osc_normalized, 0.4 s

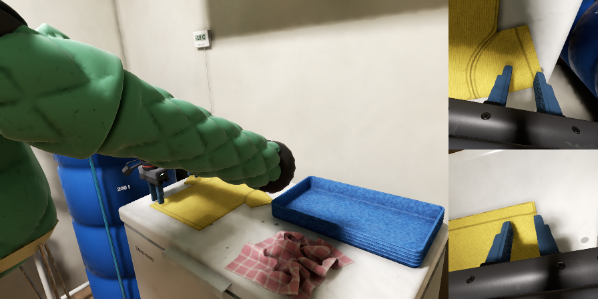R 562 247 26, 0 0 -100, 0 100 0, 31. L 787 316 26, 0 0 -100, 0 100 0, 32. Base. Camera 54 -635 504, 66 68 -31, 69 -72 -10

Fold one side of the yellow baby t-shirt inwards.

[0.001, 0.000, -0.035, 0.000, 0.000, 0.000, 0.44, 0.000, 0.002, -0.032, 0.000, 0.000, 0.000, 0.42, 0.000, 0.000, 0.000]
